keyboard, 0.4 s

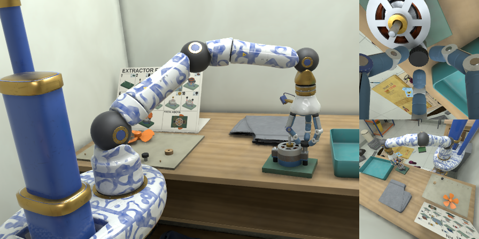R 348 487 1134, -1 100 -2, 100 1 3, 29, tips 0 -22 146, 19 11 146, -20 12 147. Base. Camera 595, -3 32 95, 99 10 0

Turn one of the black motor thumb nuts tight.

> q46
